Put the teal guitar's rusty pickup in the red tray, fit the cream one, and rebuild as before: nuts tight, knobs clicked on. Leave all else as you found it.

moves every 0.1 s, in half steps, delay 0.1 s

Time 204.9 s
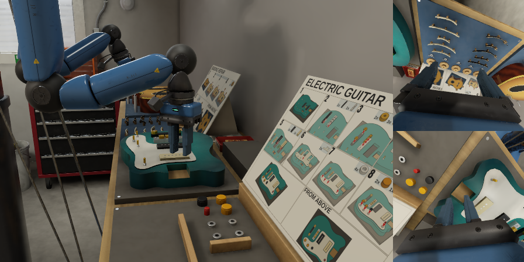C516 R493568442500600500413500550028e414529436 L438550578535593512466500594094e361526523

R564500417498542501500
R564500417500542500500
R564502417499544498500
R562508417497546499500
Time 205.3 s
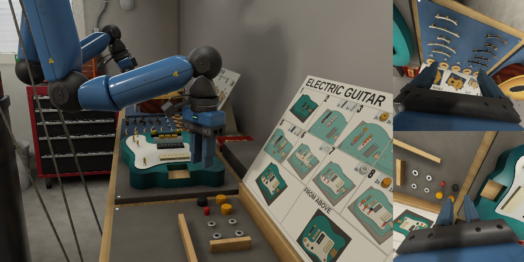C516 R507569424500600501434499575028e428528435 L438550578535593512466500594094e361526523

R560516418498552501500
R555532428497554499500
R544552442497550499500
R530558461499542498500
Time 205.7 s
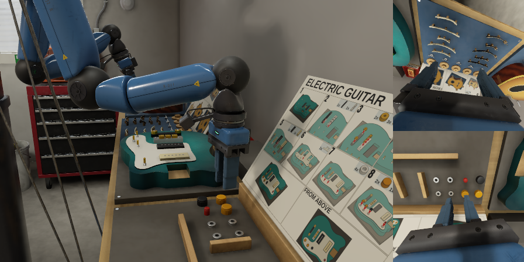C516 R519574407500600500467500594028e441525430 L438550578535593512466500594094e361526523

R515550481499530498500
R506534494497518499500
R502516499
R500506500500502500500
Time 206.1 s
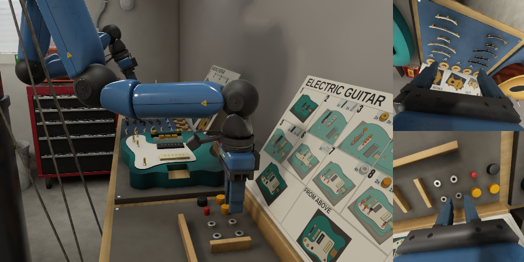C516 R522584403500600500486500599028e446523427 L438550578535593512466500594094e361526523

R500502500
hold
hold
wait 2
R498518501
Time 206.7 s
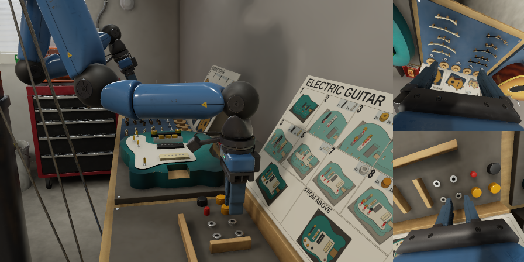C516 R522584403500600500487500599028e446523427 L438550578535593512466500594094e361526523

R498538501
R500542500
R502534499
R500518500
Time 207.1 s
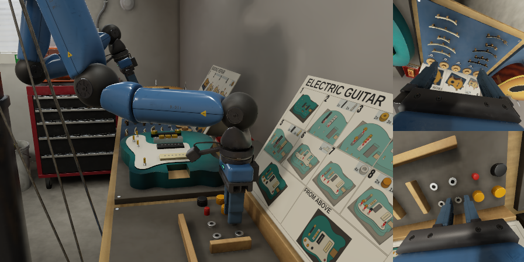C516 R522591403499600500486500599028e446523427 L438550578535593512466500594094e361526523

R500504500
hold
R500498500500500500480
hold
hold
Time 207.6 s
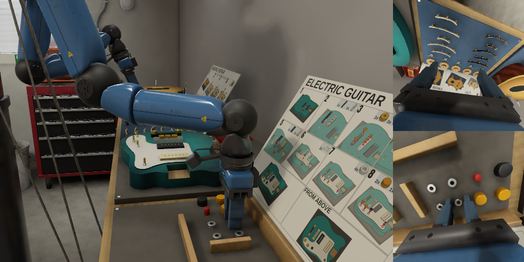C516 R522593403500600500486500599027e447523427 L438550578535593512466500594094e361526523

hold
hold
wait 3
R500476500
R498450501500494500500
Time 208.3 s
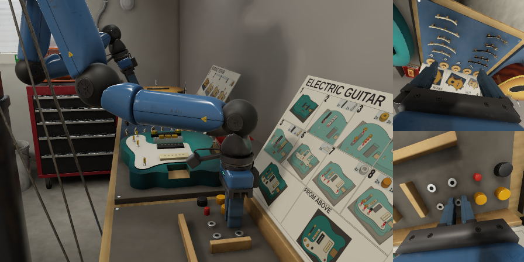C516 R522593403499600500486500599017e447523427 L438550578535593512466500594094e361526523

R497424505500464500500
R491410511500430500500
R480412530500410500500
R468428550501402502500
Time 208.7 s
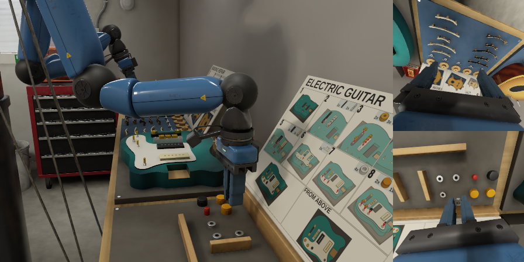C516 R521578404500600500460500592017e445524428 L438550578535593512466500594094e361526523

R455456569501404502500
R447478582501410502500
R442492588500416500500
R442498588500420500500
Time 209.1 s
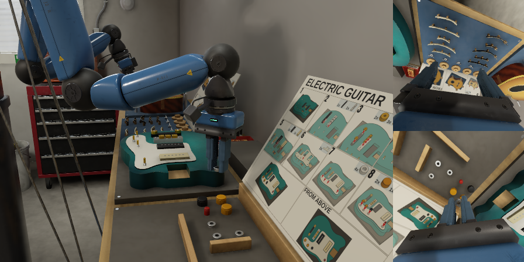C516 R512567418500600499410500543017e436526433 L438550578535593512466500594094e361526523

R442500588503422501500
R442500588503422501500
R442502588501422502500
R442502588501422502500
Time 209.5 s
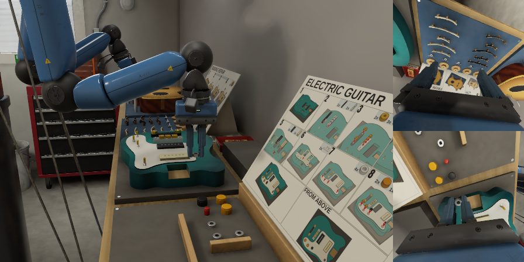C516 R500566438501600500401500484017e422528437 L438550578535593512466500594094e361526523

R442500588503420501500
R442500588502422499500
R443502590502422499500
R443502590501422502500
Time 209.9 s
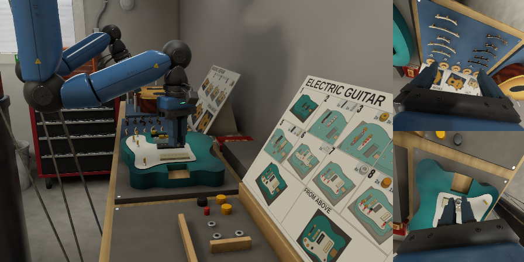C516 R487566457501600499427500432017e412529436 L438550578535593512466500594094e361526523

R444500587501422502500
R444500587503422501500
R442500588503422501500
R443500590503422501500
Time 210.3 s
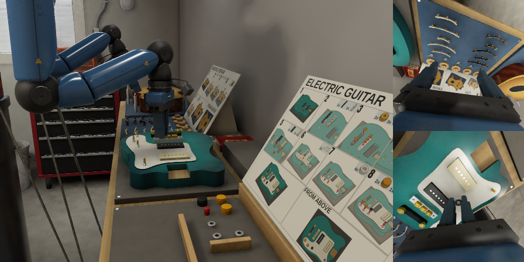C516 R474566476501600499478499402017e410528433 L438550578535593512466500594094e361526523

R443500590501422502500
R443502590501422502500
R443502590503422501500
R446500587503424501500
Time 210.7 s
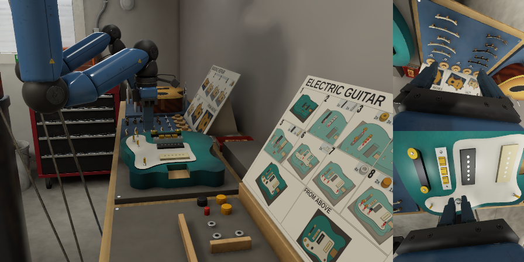C516 R462567496501600499537499407017e414529435 L438550578535593512466500594094e361526523

R456500571501438502500
R466500551501456502500
R479500532503472501500
R489500518502484499500
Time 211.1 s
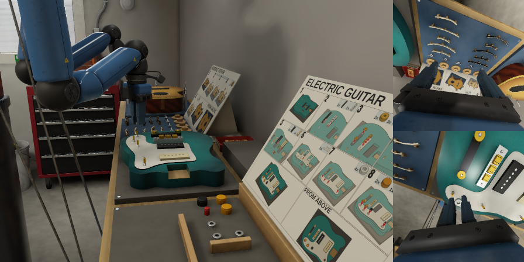C516 R452567511500600499575500434017e418528441 L438550578535593512466500594094e361526523

R496500508500492500500
R499500503
hold
hold
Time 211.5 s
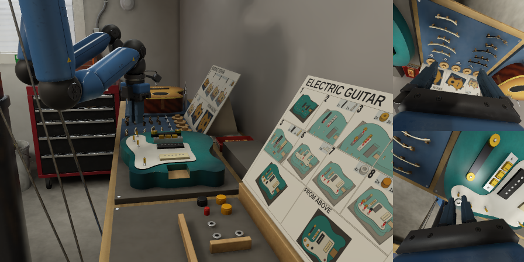C516 R450567513500600500580500440017e419528443 L438550578535593512466500594094e361526523

hold
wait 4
R499524498
R499546498
R499540498
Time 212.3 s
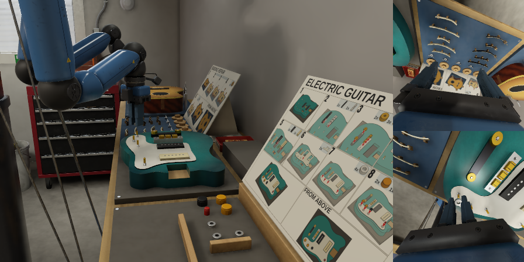C516 R450570513500600500580500440017e418528442 L438550578535593512466500594094e361526523

R500522500
R500516500
R500516500
R500516500
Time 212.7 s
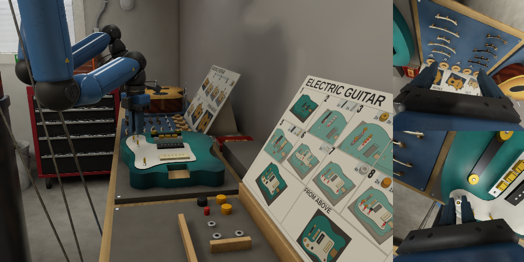C516 R450576513500600500580500440017e418528441 L438550578535593512466500594094e361526523

R500516500500508500500
R500510500500550500500
R500502500500594500500
R500502500500614500500
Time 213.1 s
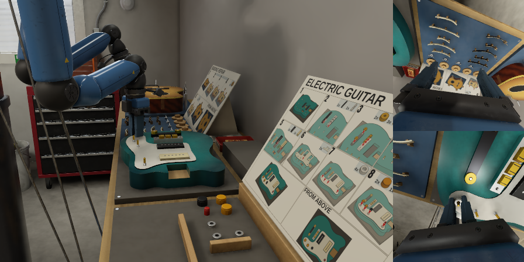C516 R450578513500600500562500421017e418528441 L438550578535593512466500594094e361525523

R500502500500618500500
R500502500500618500500
R500502500500618500500
R500502500500620500500
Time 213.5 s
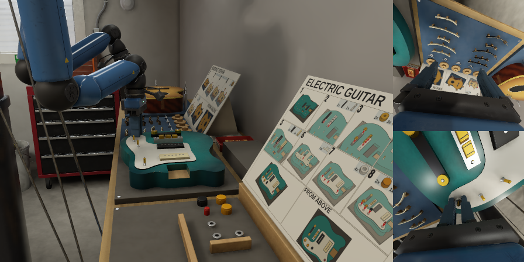C516 R450578513500600500478500402017e418528441 L438550578535593512466500594094e361526523

R500502500500620500500
R500502500500618500500
R500502500500618500500
R500502500500618500500
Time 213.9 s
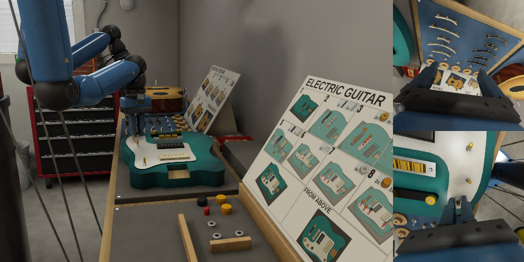C516 R450578513500600500410500456017e418529441 L438550578535593512466500594094e361526523

R500502500500618500500
R500502500500618500500
R500502500500620500500
R500502500500620500500
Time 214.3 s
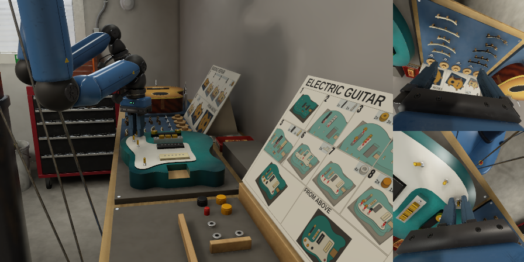C516 R450578513500600500410500543017e418528441 L438550578535593512466500594094e361526523

R500502500500618500500
R499502498500618500500
R499502498500618500500
R499502498500618500500
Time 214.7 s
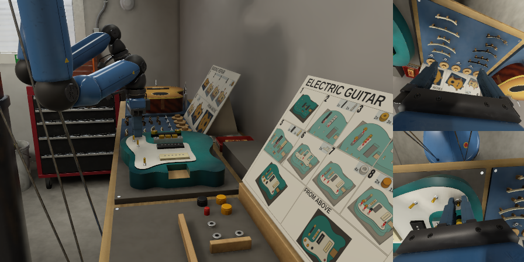C516 R450579513500600500477500597017e418529441 L438550578535593512466500594094e361526523

R499502498500620500500
R499502498500620500500
R499502498500618500500
R499502498500618500500
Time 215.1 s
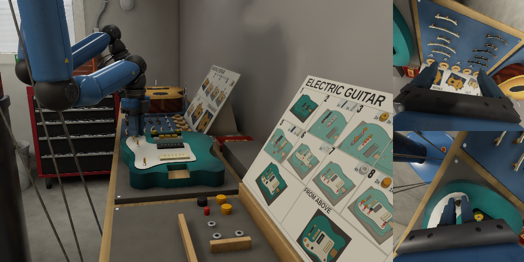C516 R450579513500600500562500578017e418529441 L438550578535593512466500594094e361526523

R499502498500618500500
R500502500500620500500
R500502500500610500500
R500502500500568500500
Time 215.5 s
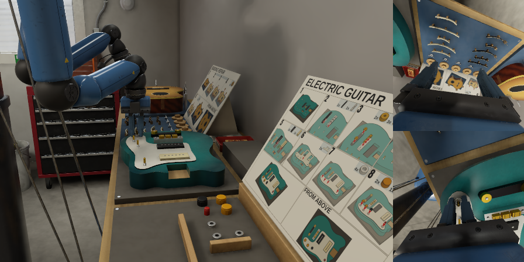C516 R450579513500600500600500501017e418529441 L438550578535593512466500594094e361526523

R500502500500526500500
hold
hold
R500502500500500500510
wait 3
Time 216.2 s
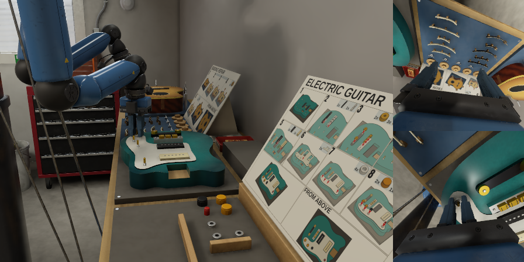C516 R450579513500600500598500481017e418529441 L438550578535593512466500594094e361526523

hold
hold
R500500500500492500500
R500500500500450500500
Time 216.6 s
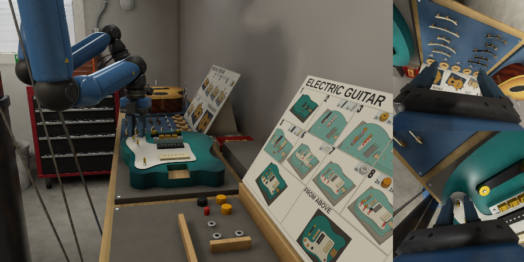C516 R450579513500600500598500481027e418529441 L438550578535593512466500594094e361526523

R500498500500406500500
R500498500500386500500
R500500500500382500500
R500500500500382500500
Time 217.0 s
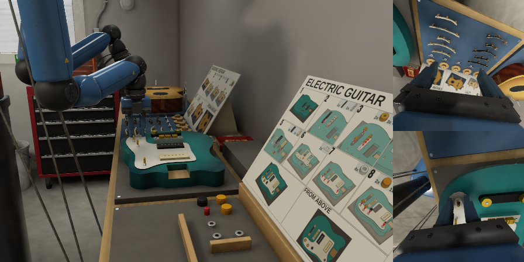C516 R450579513500600500592500539027e418529441 L438550578535593512466500594094e361526523

R500500500500382500500
R500498500500382500500
R500498500500382500500
R500500500500382500500
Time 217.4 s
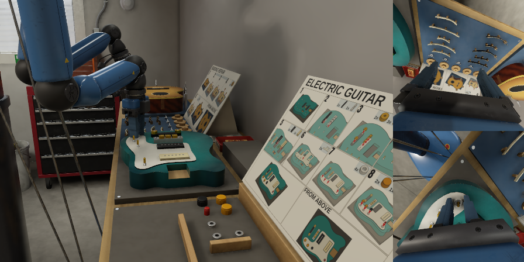C516 R450579513500600500527500596027e418529441 L438550578535593512466500594094e361526523

R500500500498382501500
R499500498498384501500
R500500500500384500500
R500500500500382500500
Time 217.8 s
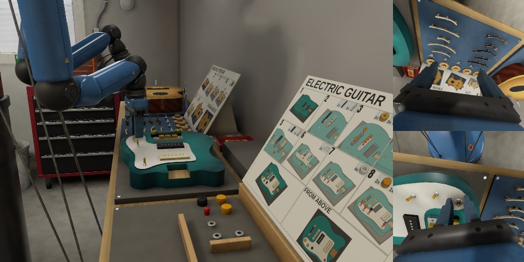C516 R450579513500600500441500581027e418528441 L438550578535593512466500594094e361526523

R500498500500382500500
R498498501500382500500
R500500500500382500500
R500500500500382500500
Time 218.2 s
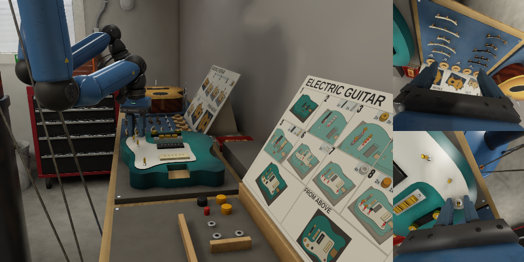C516 R450579513500600500400500504027e418529441 L438550578535593512466500594094e361526523

R500500500500384500500
R500498500500382500500
R500498500500382500500
R500500500500384500500
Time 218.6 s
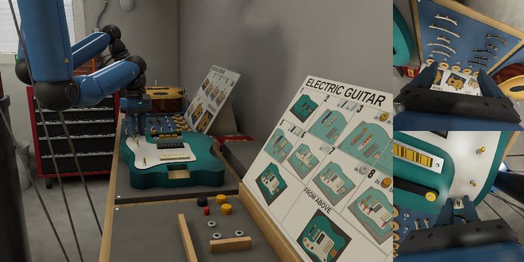C516 R450579513500600500434500424027e418529441 L438550578535593512466500594094e361526523

R500500500500392500481
R500500500500432500500
R500500500500476500500
hold
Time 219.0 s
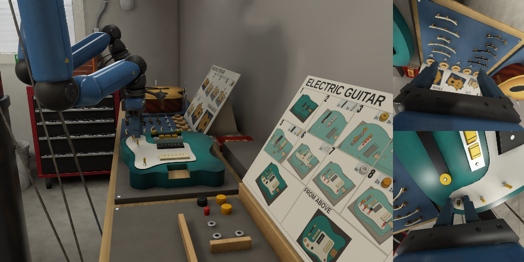C516 R450579513500600500502500400027e418529441 L438550578535593512466500594094e361526523

hold
hold
R500498500500508500500
R500498500500550500500
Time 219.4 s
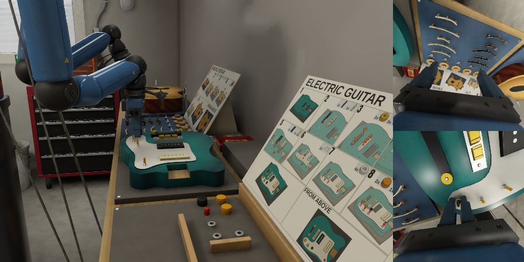C516 R450579513500600500503500400016e418529441 L438550578535593512466500594094e361526523

R500498500500594500500
R500498500500614500500
R500498500500618500500
R500498500500618500500
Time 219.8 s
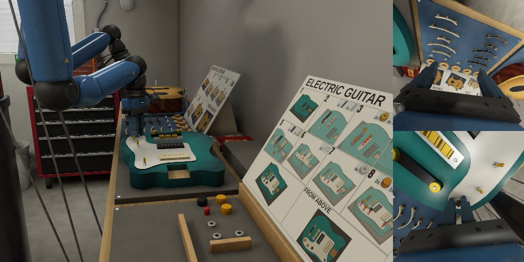C516 R450579513500600500447500415016e418529441 L438550578535593512466500594094e361526523

R500498500500616500500
R500498500500616500500
R500498500500618500500
R500498500500618500500
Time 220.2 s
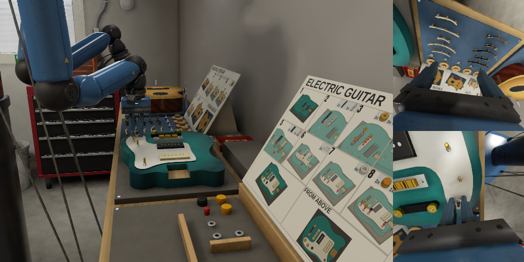C516 R450579513500600500401500488016e418529440 L438550578535593512466500594094e361526523

R500498500500618500500
R500498500500618500500
R500498500500618500500
R500498500500616500500
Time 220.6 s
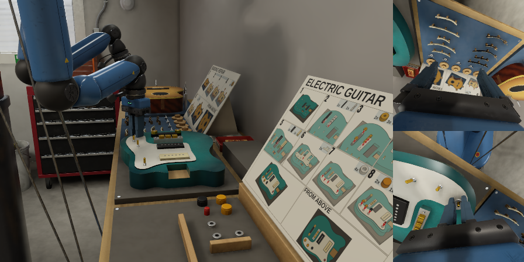C516 R450579513500600500429500571016e418529440 L438550578535593512466500594094e361526523

R500498500500616500500
R500498500500618500500
R500498500500618500500
R500498500500618500500
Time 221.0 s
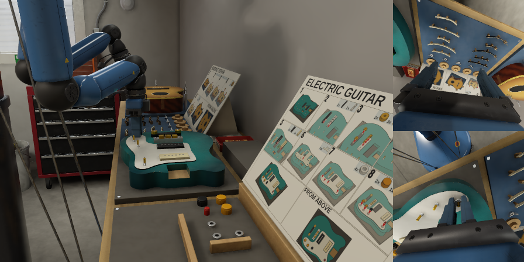C516 R450579513500600500511500599016e418529441 L438550578535593512466500594094e361526523

R500498500500618500500
R500498500500618500500
R500498500500618500500
R500498500500618500500
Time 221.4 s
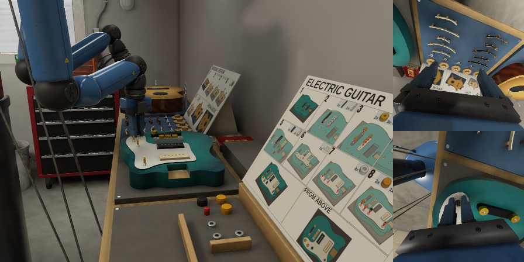C516 R450579513500600500585500553016e418529441 L438550578535593512466500594094e361526523

R500498500500610500500
R500498500500568500500
hold
hold
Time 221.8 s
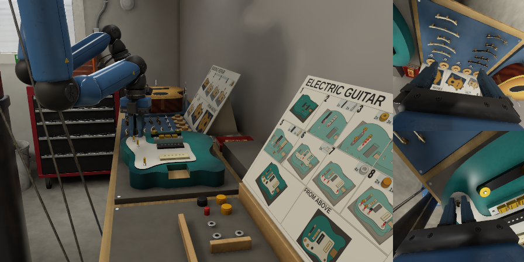C516 R450579513500600500598500482016e418529441 L438550578535593512466500594094e361526523

R500498500500500500500
R500498500500500500511
hold
hold
hold
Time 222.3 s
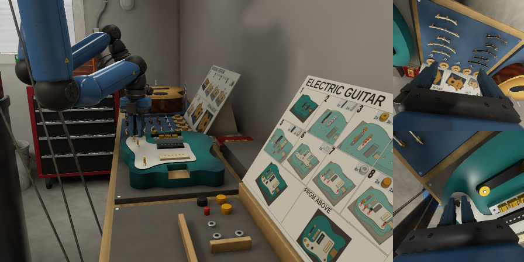C516 R450579513500600500598500481024e418529441 L438550578535593512466500594094e361526523

R499500498500492500500
R499500498500450500500
R500500500500406500500
R500500500500386500500
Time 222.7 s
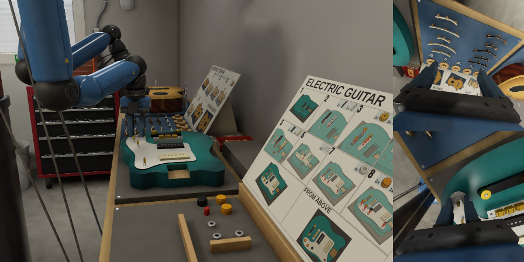C516 R450579513500600500600500507027e418529440 L438550578535593512466500594094e361526523

R500500500500384500500
R500500500500384500500
R500500500500382500500
R500500500500382500500
